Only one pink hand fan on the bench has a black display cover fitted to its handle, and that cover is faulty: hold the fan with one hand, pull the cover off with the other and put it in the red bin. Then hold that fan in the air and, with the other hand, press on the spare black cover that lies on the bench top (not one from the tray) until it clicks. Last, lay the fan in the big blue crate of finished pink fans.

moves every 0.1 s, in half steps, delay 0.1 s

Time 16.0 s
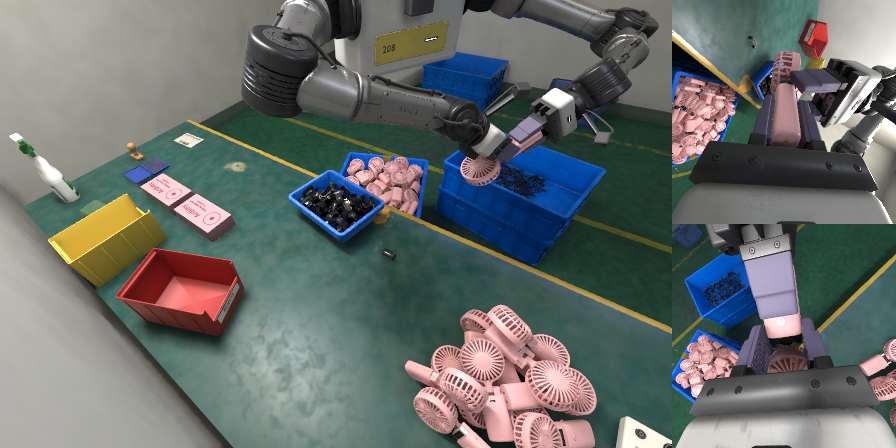C547 R587602396578558523528500404042e477543368 L592601398420555476447416485025e678576474

R503480502
R494486499
R482488494
R476488493501500494500
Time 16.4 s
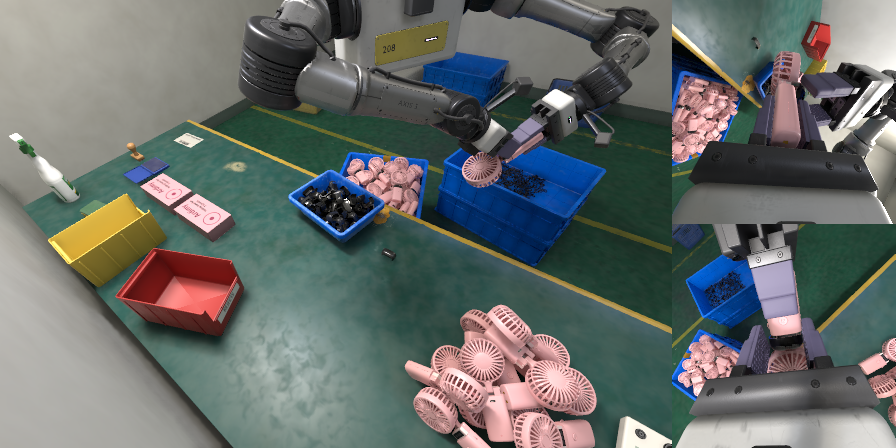C547 R586599396578558523528500404042e477540368 L593602398421557476446418484025e678576474

R476492493501500494500
R480496495502500497500
R489498496
hold
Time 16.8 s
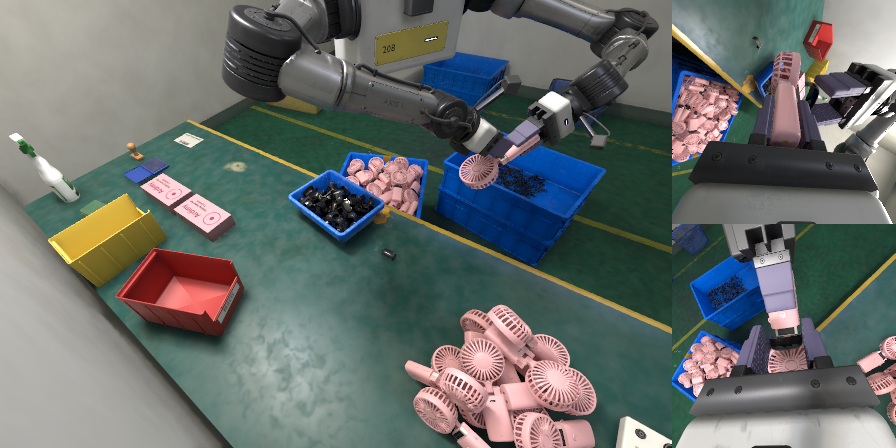C547 R581597395580554524528500404042e472537369 L592603398421557477445418483025e678576473

hold
hold
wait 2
R484492495e488488505
R467484490e463484509
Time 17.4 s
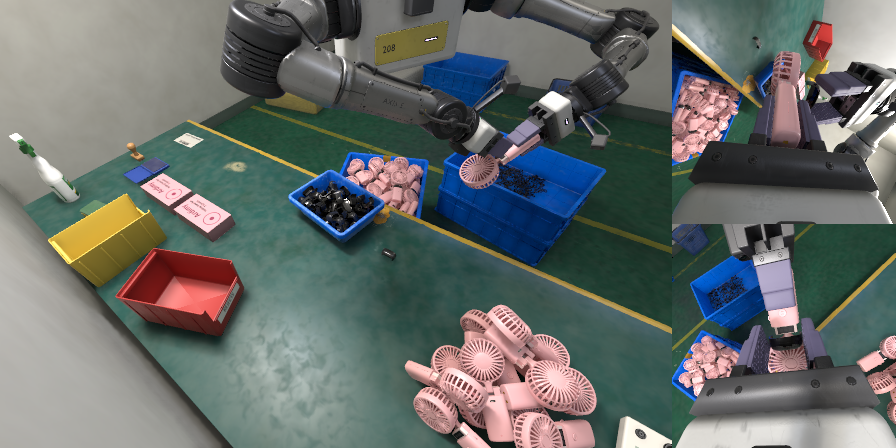C547 R581597394580554524528500404042e472536369 L592603398421557477445418483025e678576474

R439486481e413528515
R414494473502500501500e381562526
R397504471515510511500e377548537
R393510469529524521500
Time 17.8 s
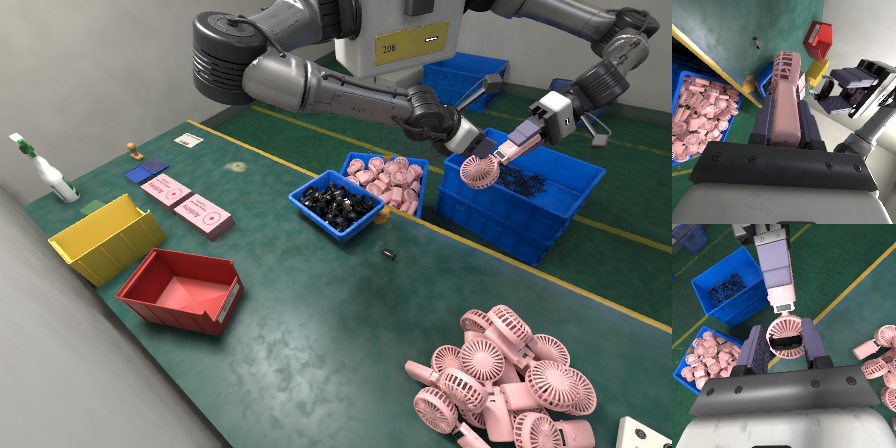C547 R568595390580555524528501404042e455540372 L592603398421557477445418484025e678576474

R400514470539532529500
R407516469540534530500
R414518473540536530500e441486538
R418518474538540531500
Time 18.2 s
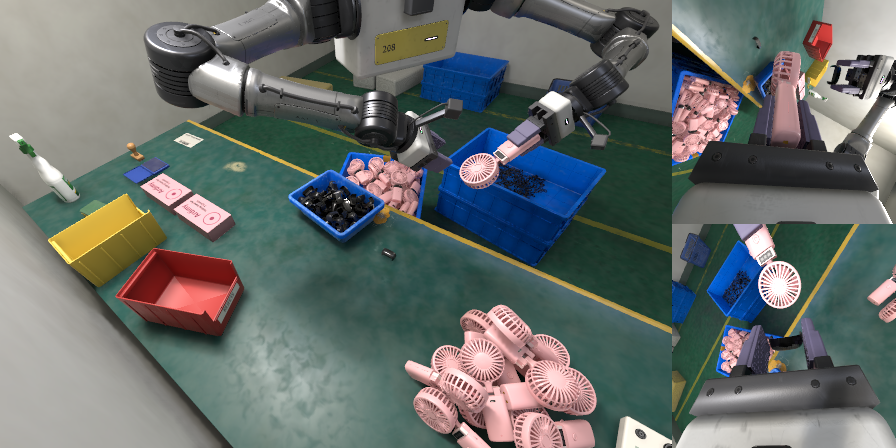C547 R546597384574563523505529404042e435543382 L592603398421557477445418483025e678576474

R423518474537540533500
R426518476536542530500
R429518475534544529500e463504532
R431518476533544531500e467506529
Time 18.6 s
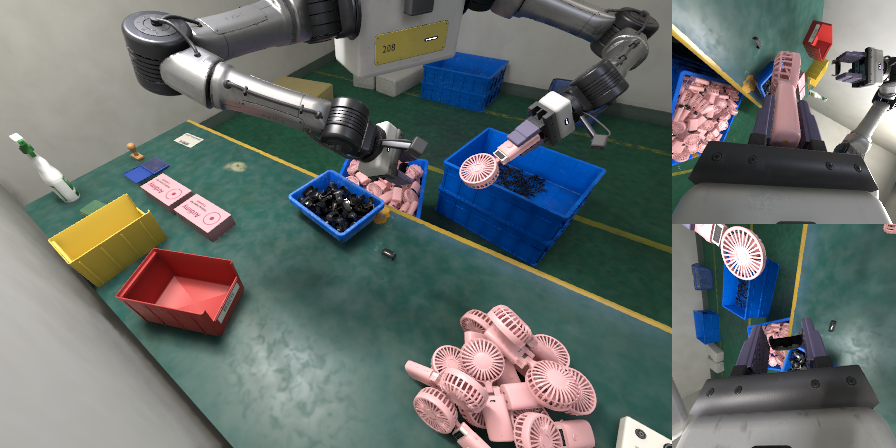C547 R529601379566573521469551420042e425540389 L592603398421557477445418483025e678576474

R431518479531544530500e466514531
R431516479530546529500e471512530
R432518477527548529500
R434516478525548528500
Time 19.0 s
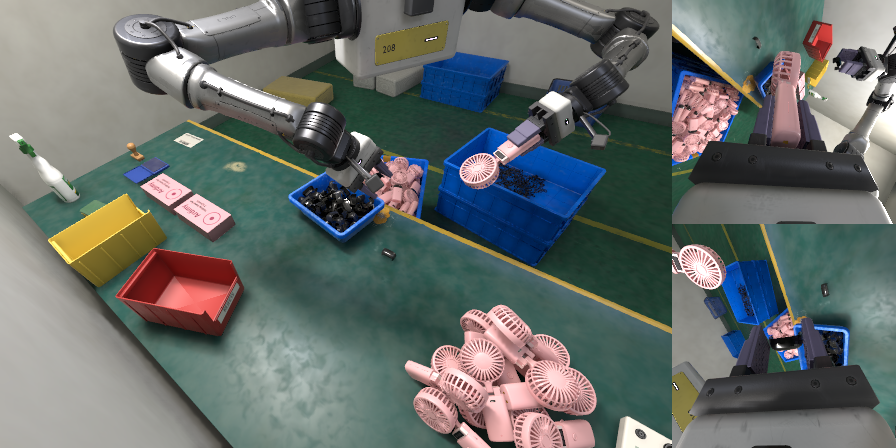C547 R514605374556581519435557450042e417542397 L592603398421557477445418483025e678576474

R436516479523548527500e476512525
R436518479523550527500
R435518481522552526500
R436516479520552525500
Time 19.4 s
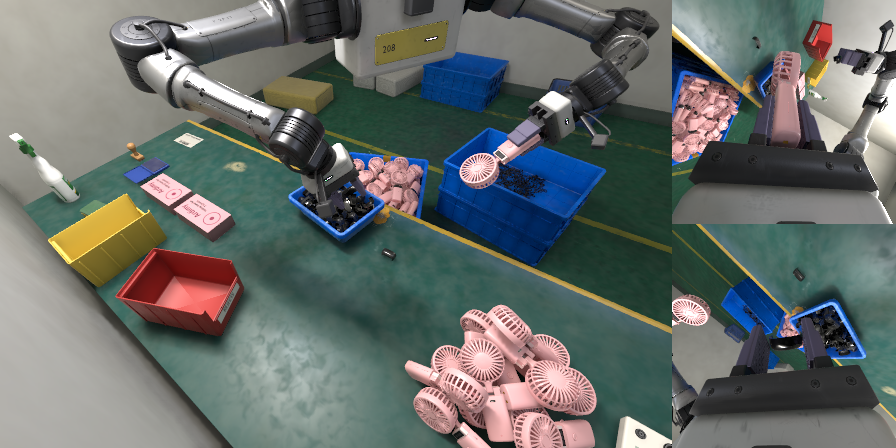C547 R500609370544588516412546488042e412544402 L592603398421557477445418483025e678576474

R436516479517552526500
R436518479517554526500
R436518479516554525500
R435518481513554526500
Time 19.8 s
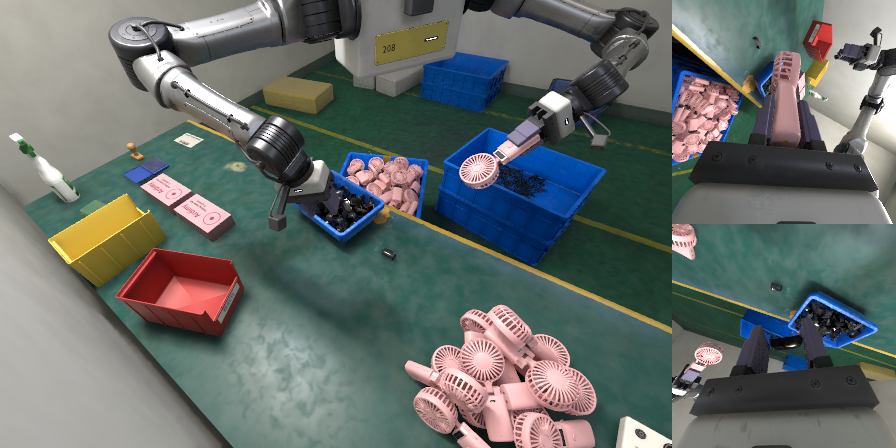C547 R486612365533593513409528530042e409545407 L592603398421557477445418483025e678576474

R433518480509556524500
R431518479508556523500
R431518479508556523500
R430518478505556524500
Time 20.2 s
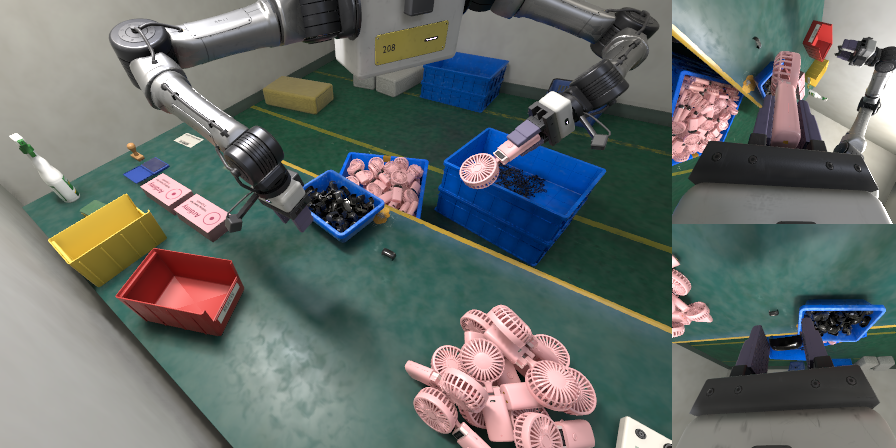C547 R471616361521597510426509567042e406547411 L592603398421557477445418483025e678576474

R428520477503558523500
R426522476501558522500
R422522476500558521500
R418522474497558521500
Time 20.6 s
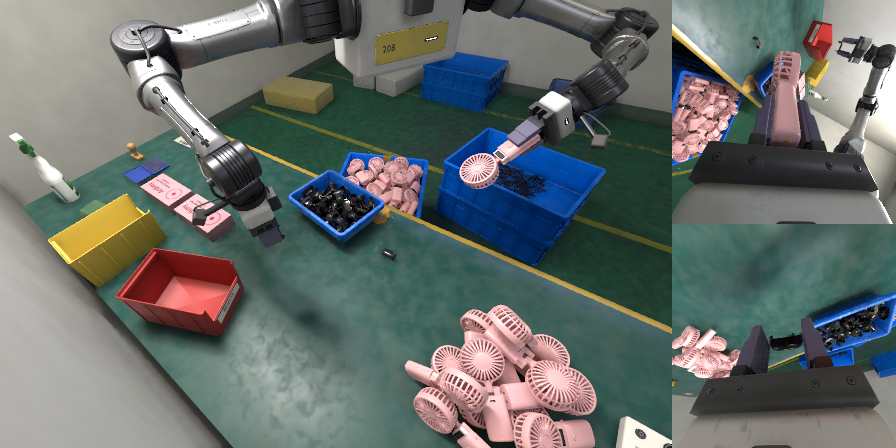C547 R456620356508599507461497592042e404548413 L592603398421557477445418483025e678576474

R412524472497558521500
R409524470495556520500
R406526471493548517500
R407526469493536512500
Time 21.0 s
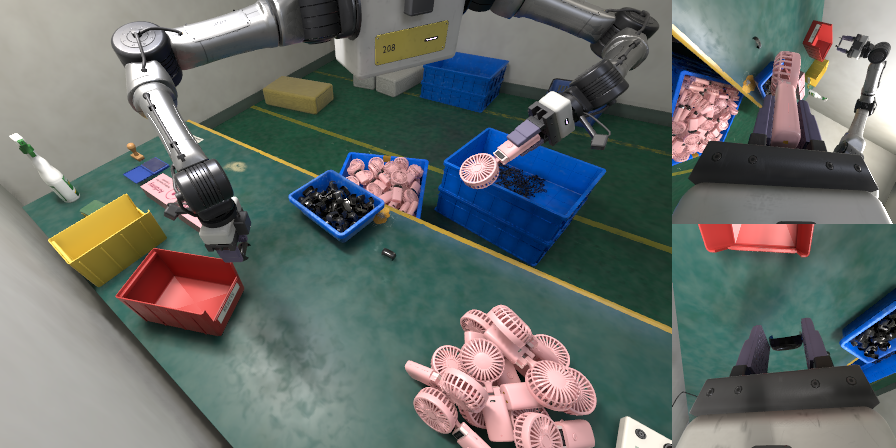C547 R437626350495600504504496600042e403549415 L592603398421557477445418483025e678576474

R423522477496520507500
R452514484498506503500
R477506491
R493502496
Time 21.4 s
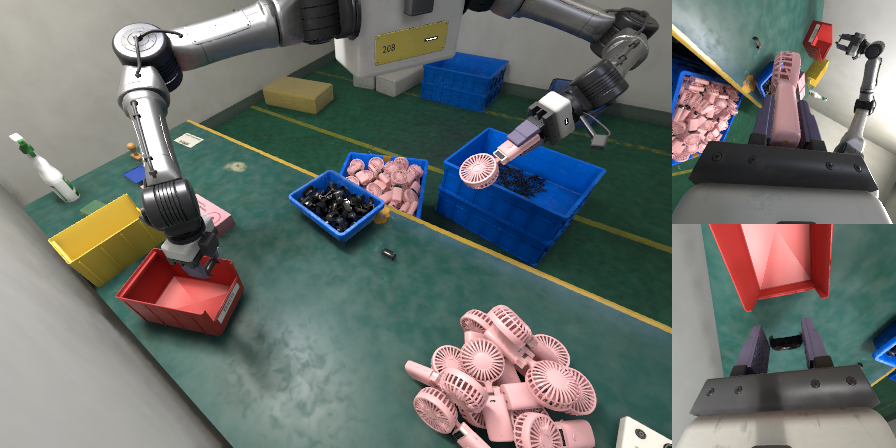C547 R421630345490599503522500598042e404550415 L592603398421557477445418483025e678576474

hold
hold
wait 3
R484502504501500503500
R462504510502500508500
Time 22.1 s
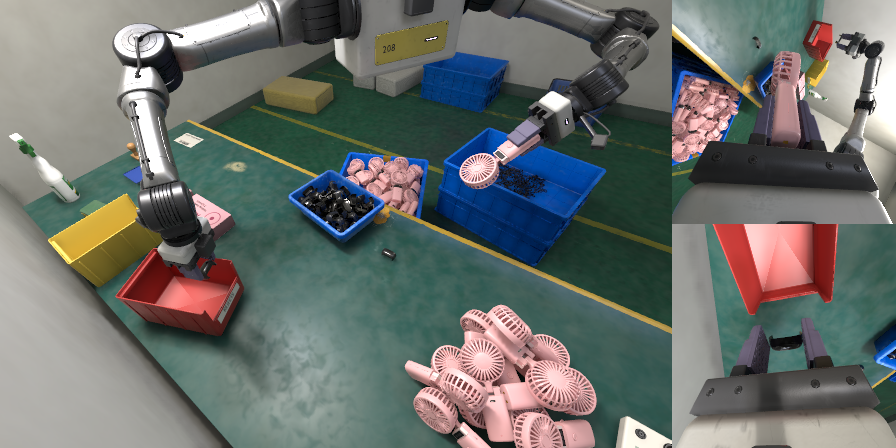C547 R420631345490599502521500598042e404550415 L592603398421557477445418483025e678576474

R432510518503500515500
R413516523503500523500
R404522526505500528500
R404526526505500531500
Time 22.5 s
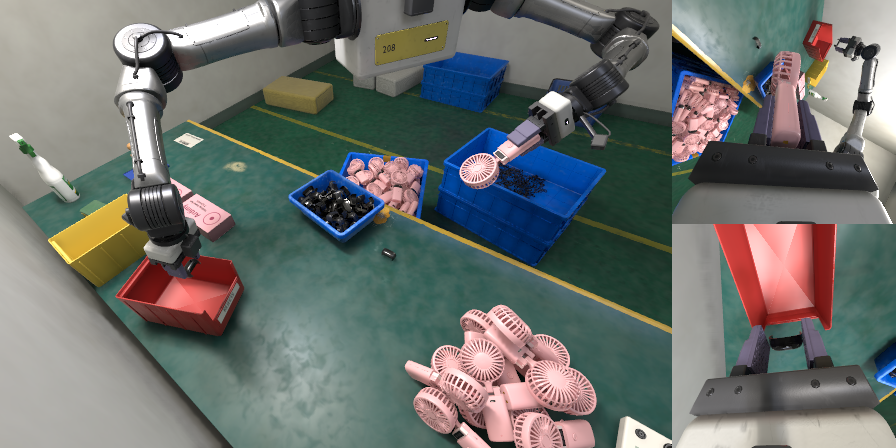C547 R407633348480598504522500598042e402551418 L592603398421557477445418483025e678576474

R408534523506500529500
R414544522506500526500
R427560518503500518500
R445574515501500510500
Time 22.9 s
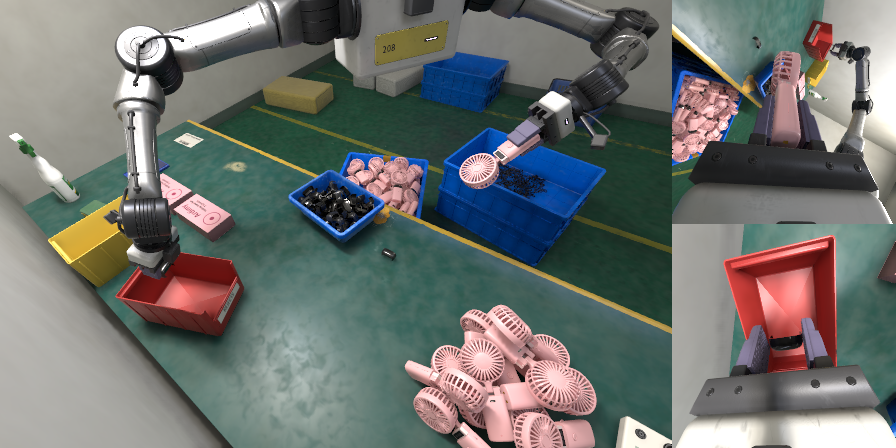C547 R387640353460591509522500598042e403552417 L592603398421557477445418483025e678576474

R470586508e528536459
R492594502e534550457
R502598501
R503592499
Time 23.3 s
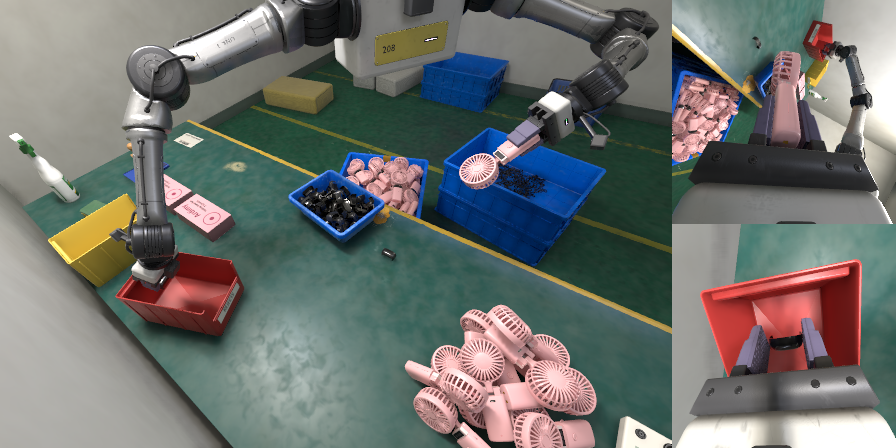C547 R379658355455589510522500598042e409559408 L592603398421557477445418483025e678576474

R503572499
R503548499
R501532498
R500522500
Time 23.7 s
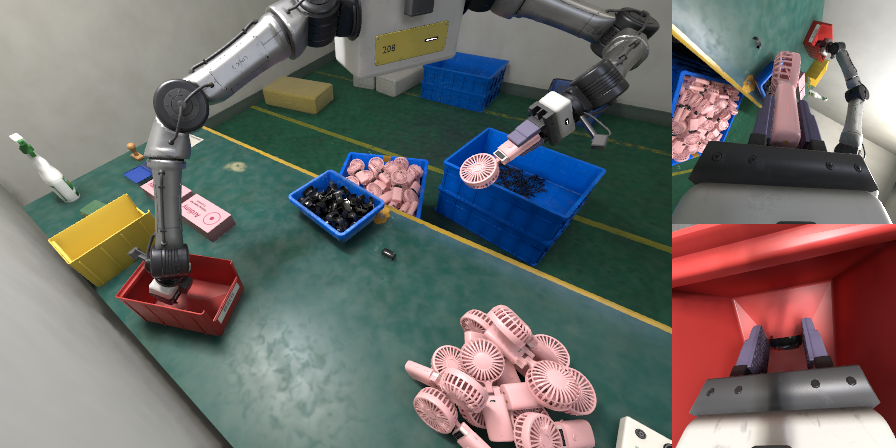C547 R379674355456589510522500598042e416571402 L592603398421557477445418483025e678576473

R502512501
hold
hold
R500504500498500499514 L515500506
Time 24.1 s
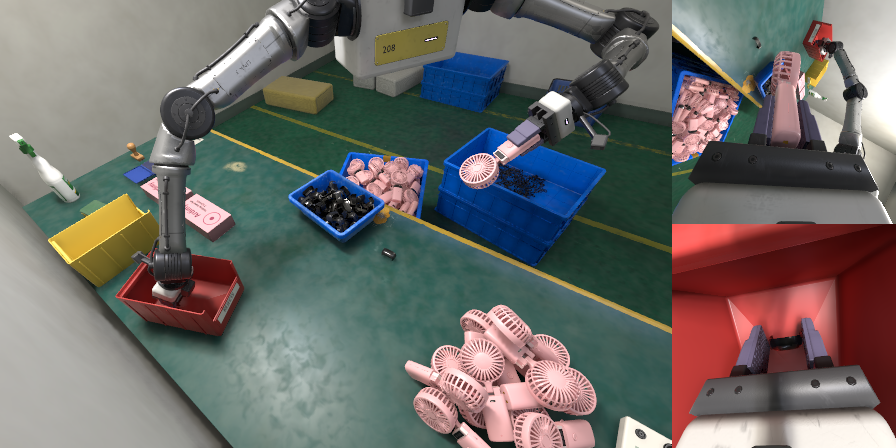C547 R379677355456589509522500598042e418573401 L592603398421557477445418483025e678576474

R500502500 L532500512
R502490501 L549500519
R502474501 L558498524
R500446500 L559498525e518482549
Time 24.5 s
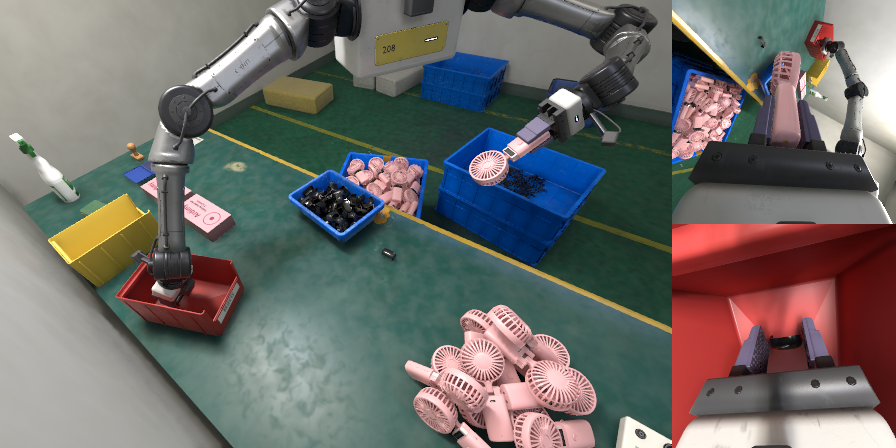C547 R379675355456589509522501598048e417573401 L600603401421557477445418483025e680576479

R498422499 L556500523e517478547
R498396499 L557500521e514484547
R504382500502500501500 L559500522
R528382504 L559500525500500500500
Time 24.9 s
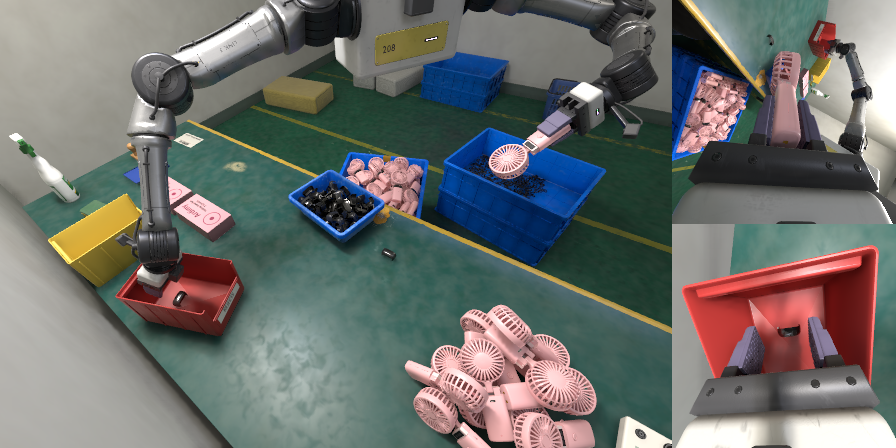C547 R379657355456589509521501598056e409560408 L612603406421557477445418483025e684572489

R557398510503498499500 L560500523
R590426515506488497500 L560500523
R614452519515476495500 L559498522
R621470519524458491500 L551498520
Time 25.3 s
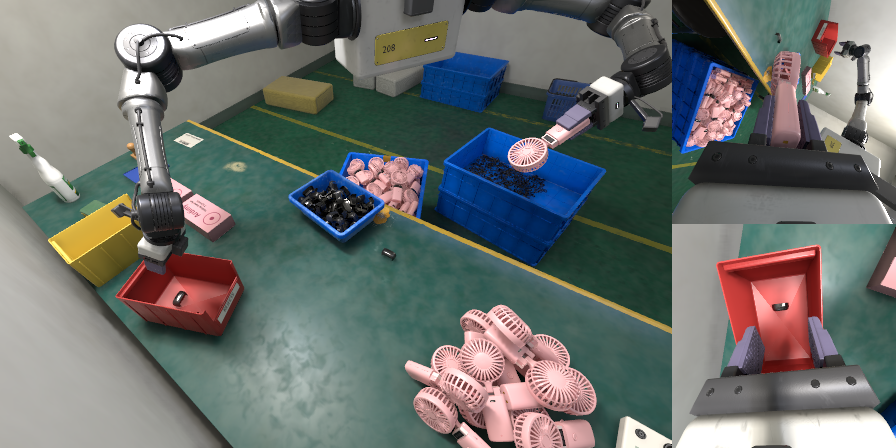C547 R394637358456590509515498599056e401552421 L625603411421557477445418484025e685569499

R616478519531440486500 L538500515
R607484518535432483500 L521500508
R600488519536430482500
R595492516536430482500
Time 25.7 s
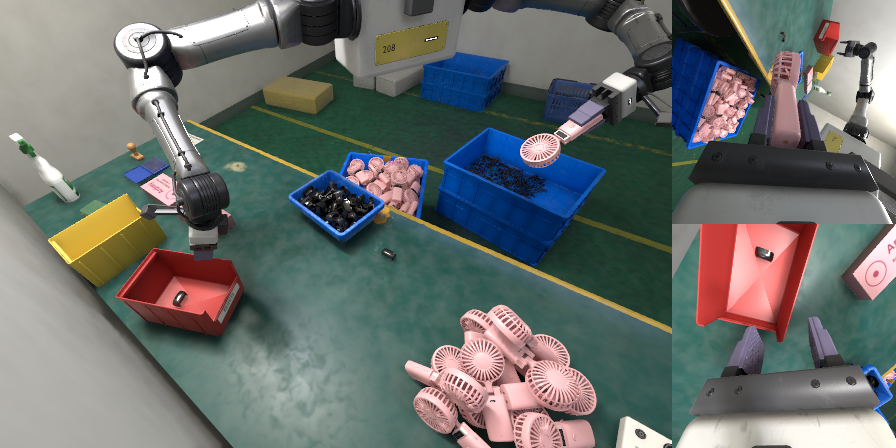C547 R417632362461592511471477593056e401551420 L632603414421557477445418484025e686567504

R591494514534430481500
R589496514532430481500
R583496516530430480500e515500470
R582496515528430479500e516496468
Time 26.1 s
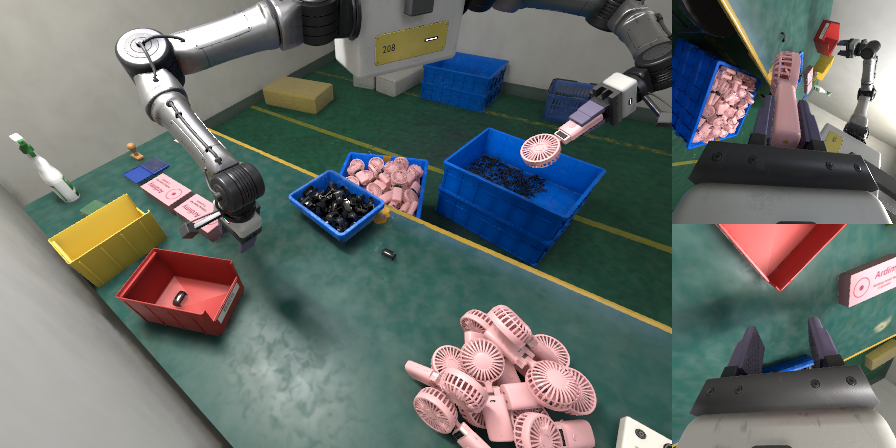C547 R437631365467593514426465557056e404552415 L632603414422557477445418484025e686567504

R579494511526428478500
R578496513526428478500
R574498515526430478500
R575498513522430478500 L500500500
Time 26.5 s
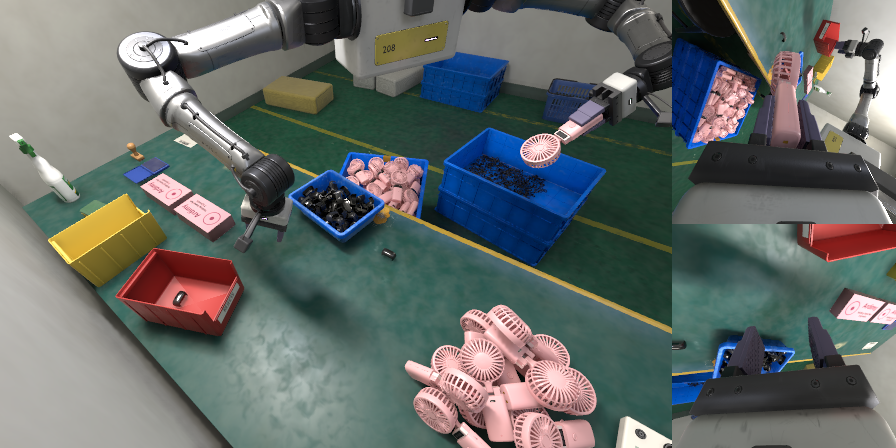C547 R454630368474595517404473504056e408552408 L632603414422557477445418484025e686567504

R576498512520428477500
R574498512520428477500
R574498512520428477500e530502464
R574498512519428474500e533498463
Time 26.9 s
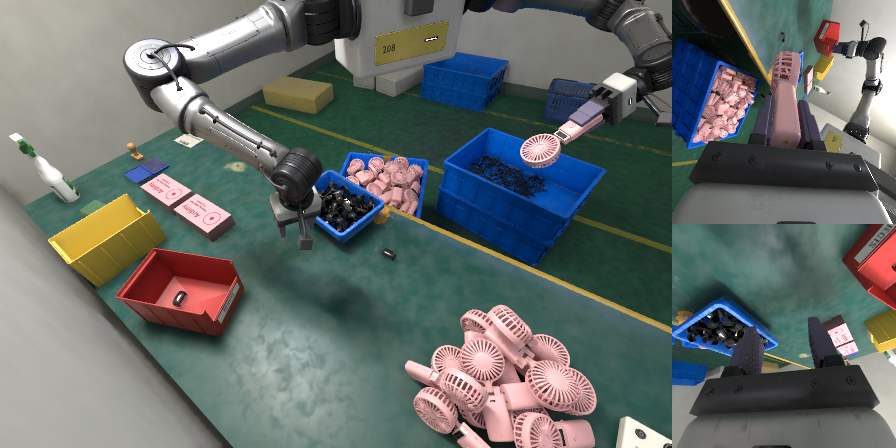C547 R470630371480596520414492450056e414553401 L632603414422558477445418484025e686567504

R575498511518428473500
R574498512515428474500
R575500513512428475500
R577500514513428473500
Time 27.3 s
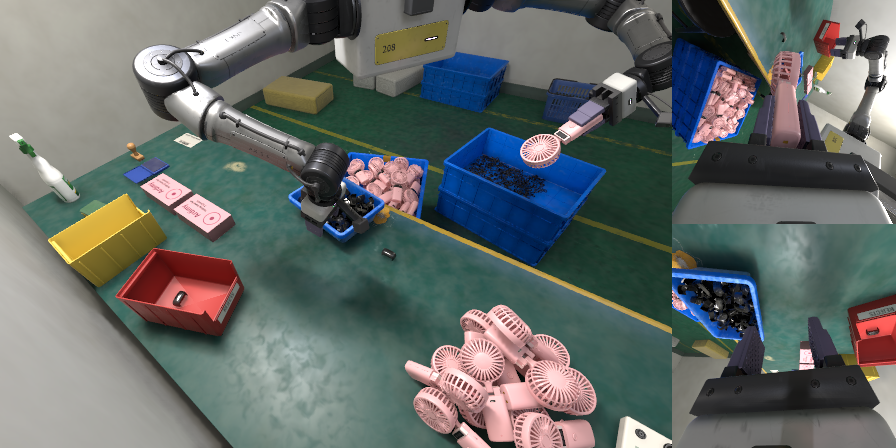C547 R486629373487597523453514413056e421554393 L632603414422557477445418484025e686567504

R578498513513426473500e547506462
R578498513509426473500e549504463
R580500514507428472500e549508466
R582500515508428470500e554508466
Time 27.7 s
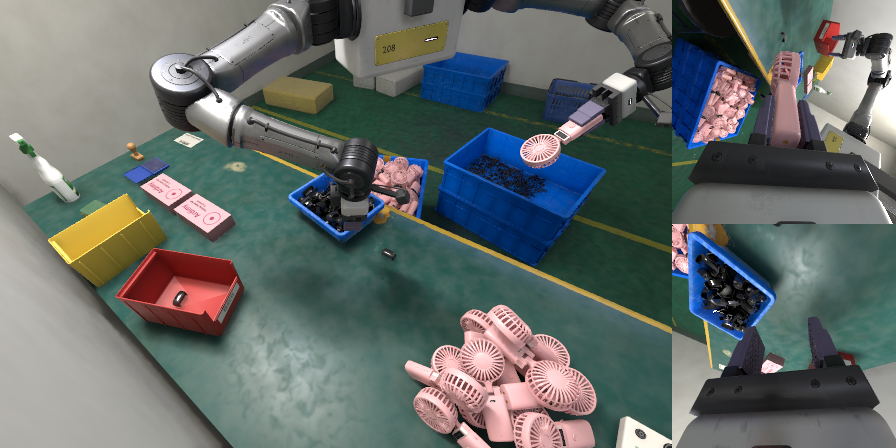C547 R503629376493597525509525404056e431555385 L632603414422558477445418484025e686568504

R584500514508428470500
R589500514505428471500
R592500516504428470500
R598502518502428469500
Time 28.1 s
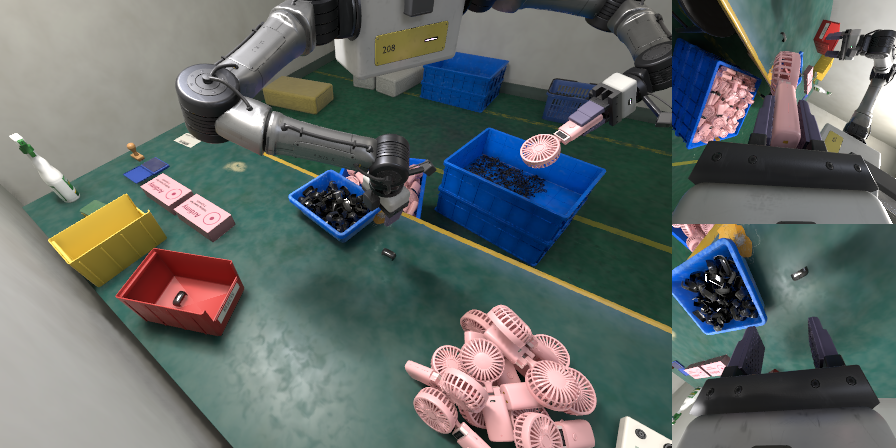C547 R522629380500596528563522425056e443558378 L632603414422557477445418484025e686568504

R604502516501428470500
R612502518500432472500e594518473
R621502519499442474500e604516477
R620502521498464483500e609516482
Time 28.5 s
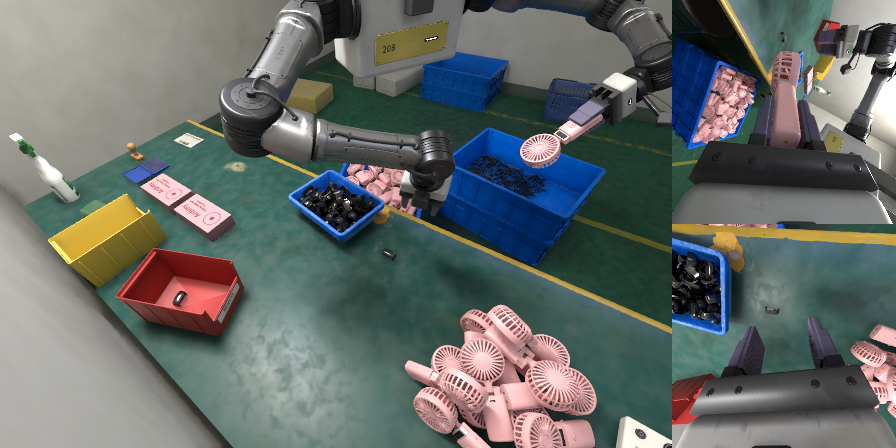C547 R545629383505595530594505467056e461562371 L632603414422557477445418484025e686567504

R611504520500488493500e603516490
R586502515e581510496
R555502509
R524500502
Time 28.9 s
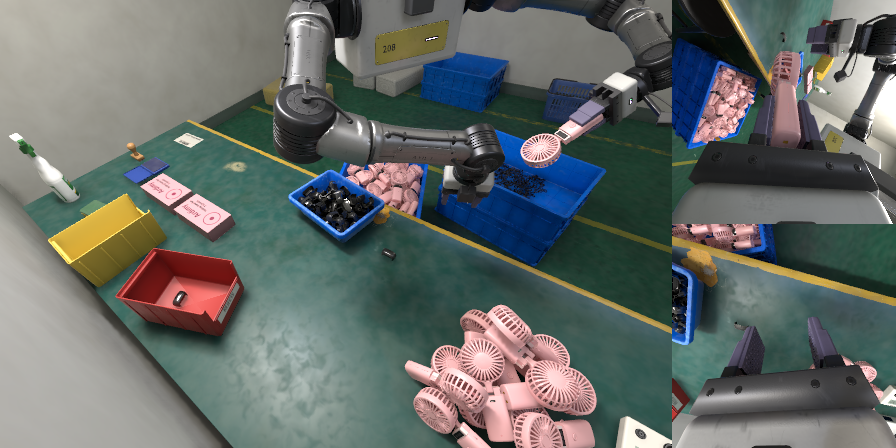C547 R566630387507595530597500478056e483565369 L632603414422558477445418484025e686567504

R506500501
hold
hold
B500500499
B500500491
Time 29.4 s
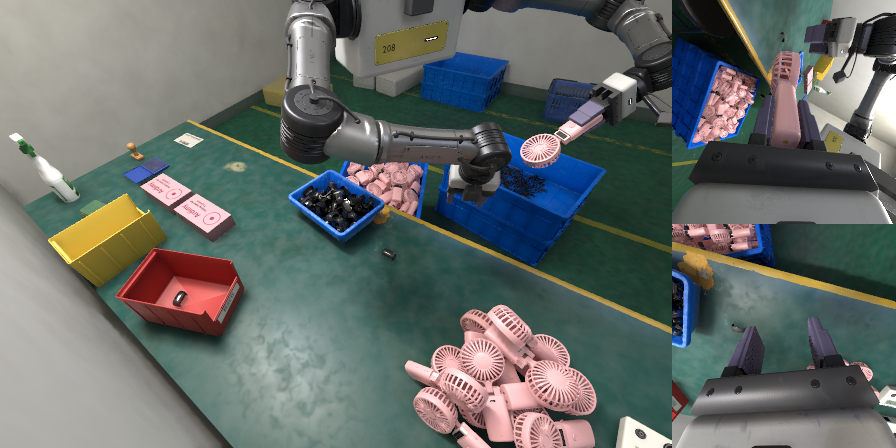C547 R568630388507595530597500477056e486566369 L632603414422557477445418484025e686567504

B500500477
B500500461
B500500448
B500500438
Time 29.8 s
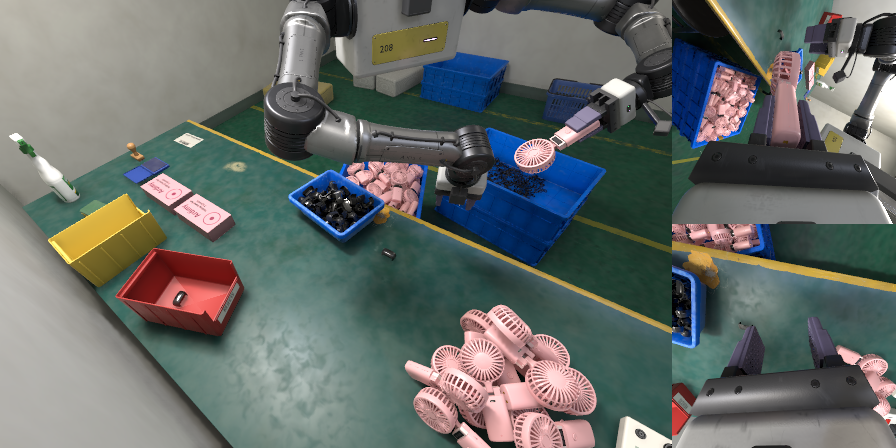C547 R560630385510595529595500469056e478566372 L625603406420557483444418488025e686567494

B500500432
B500500430
B500500433
B500500440
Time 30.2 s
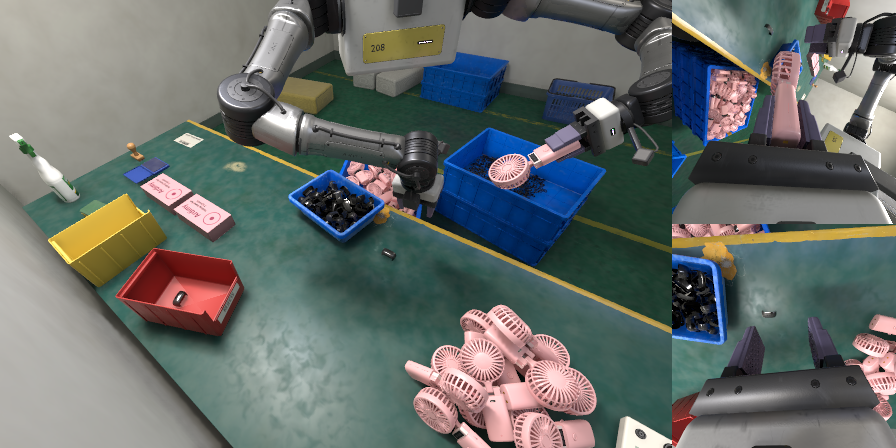C547 R537630383516595527587500450056e456566386 L606603390418557500443418500025e684567465

B500500452
B500500466
B500500483
hold
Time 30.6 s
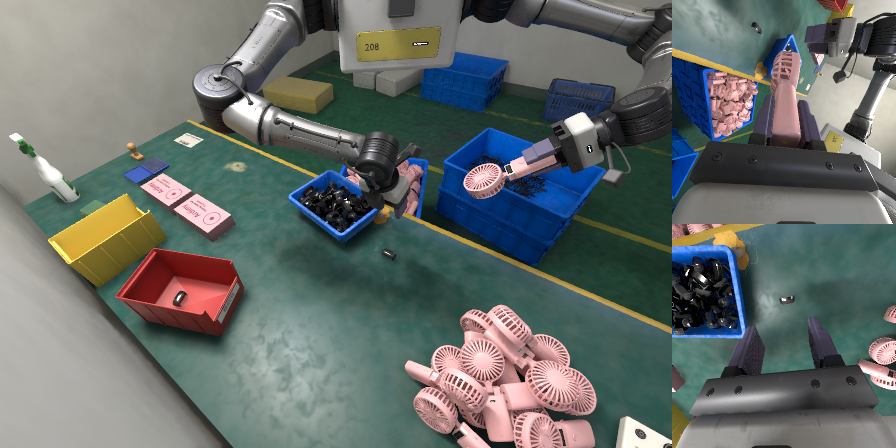C547 R523630383519595524580500439056e441566399 L592603381419557511443418507025e678567443

hold
hold
hold
R500502500
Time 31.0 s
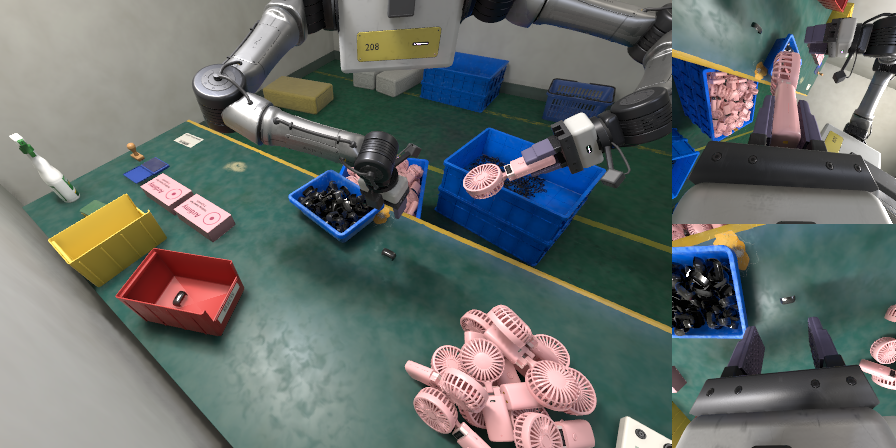C547 R523630383519595524580500439056e440566400 L592603381419557511443418507025e678567442

R500514500
R500530500
R500552500
R502574501
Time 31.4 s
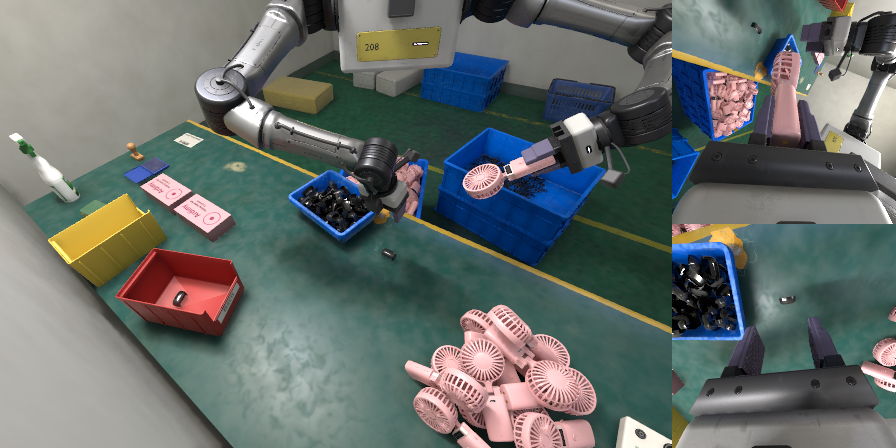C547 R523635383519595524580500439056e441568400 L592603381419558511443418507025e678567442

R503588499
R503594499e524548507
R500590500e524544507
R500580500
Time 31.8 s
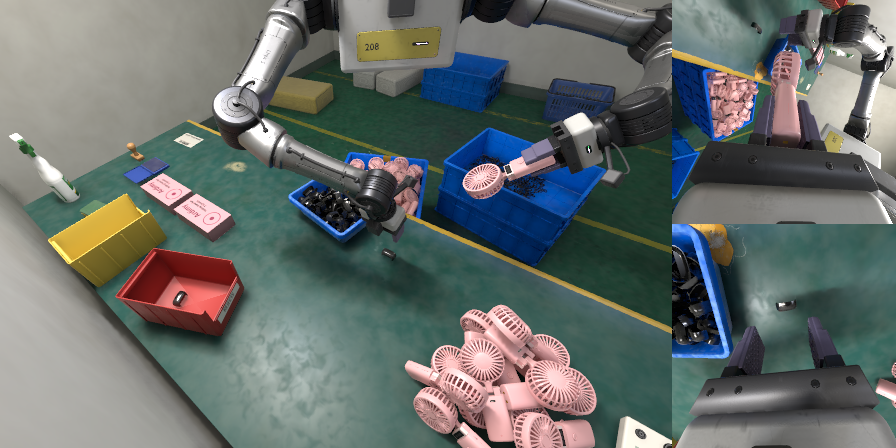C547 R523654383519595525580500440056e445578402 L592603381419558511443418507025e678567442

R500562500
R500540500
R498518499
R498506499
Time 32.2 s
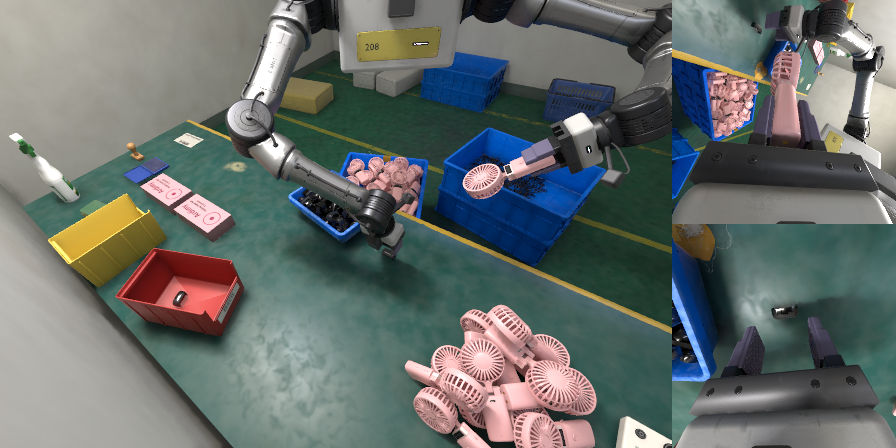C547 R523666383519595525580500439056e448585403 L592603381419558511443418507025e678567442

hold
hold
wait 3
R508508507503498499500
R514518515506498497500
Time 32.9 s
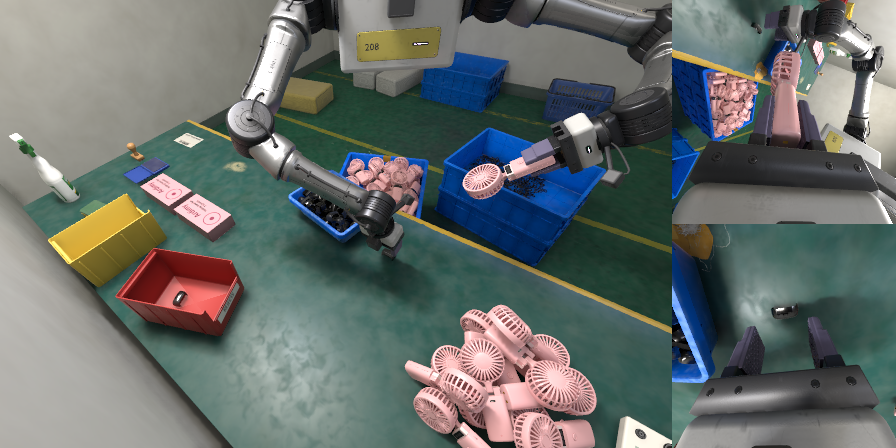C547 R523666383519595525580500440056e448586404 L592603381419557511443418507025e678567442

R519530523507500495500
R518538522508500493500
R512538516
R507532508
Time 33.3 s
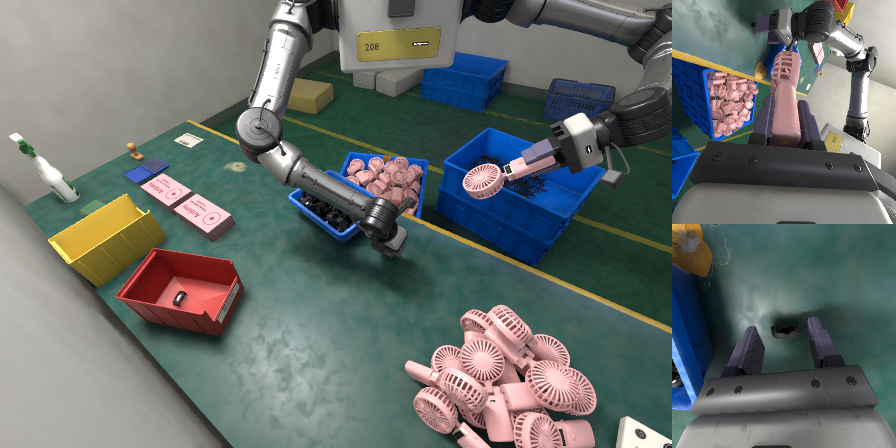C547 R527673388522593530580500440056e451591405 L592603381419558511443418507025e678567442

R502526504
R501520503
R500510500
hold
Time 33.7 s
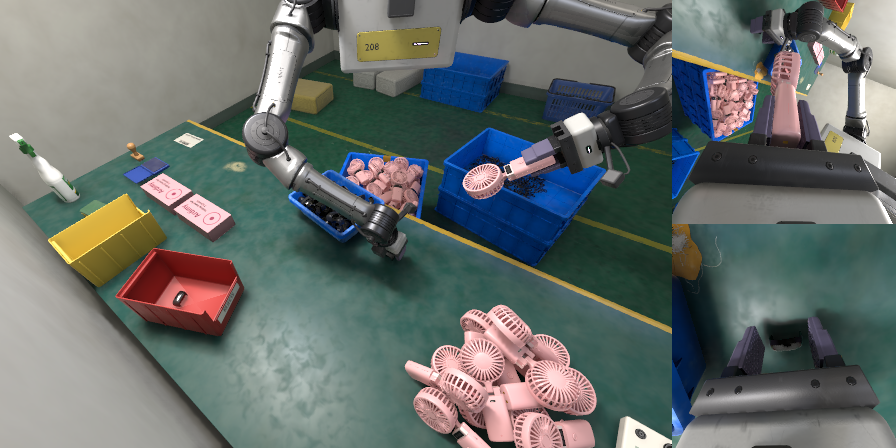C547 R528678389522593530580500440056e454595407 L592603381419558511443418507025e678567442

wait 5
R500500500500500500460
R500500500500500500460
R500500500500500500460
hold
hold
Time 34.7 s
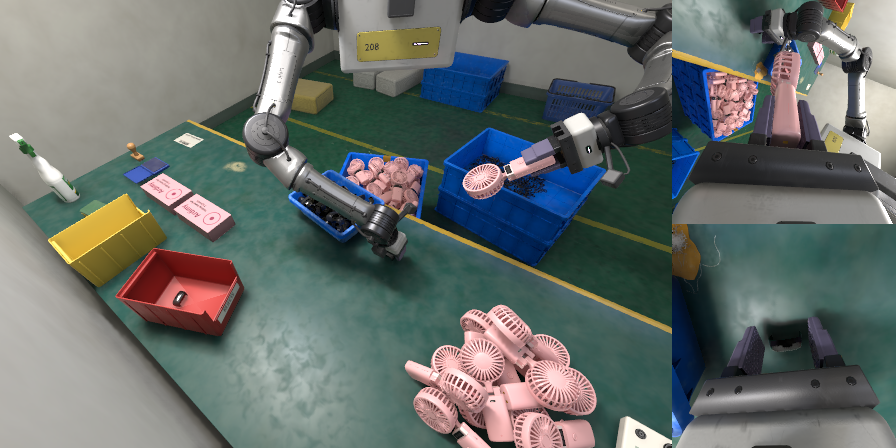C547 R528678388522593530580500440056e454595407 L592603381419557511443418507025e678567442

R500500500500500500460
R500500500500500500490
R500500500500500500490
R500494500500500500490
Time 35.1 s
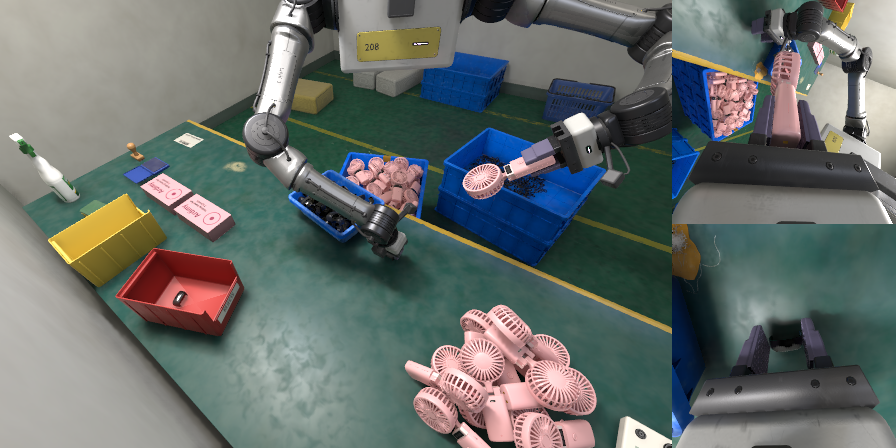C547 R528678388522593530580500440042e454595407 L592603381419557511443418507025e678567442

R500480500e493484492
R498458499499504497500e481472489
R499434497499512495500
R499414497500524488500
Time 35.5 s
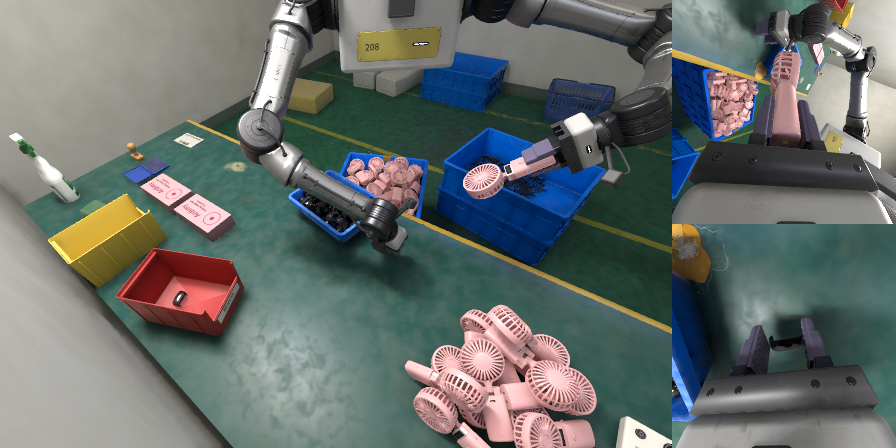C547 R528672388524593529579499438042e452592406 L592603381419558511443418507025e678567442

R497398498500536484500
R495388497503546479500e421460517 L490500501
R495384497506550473500e419462525 L476500502
R495384497508554470500e419466532 L461500500
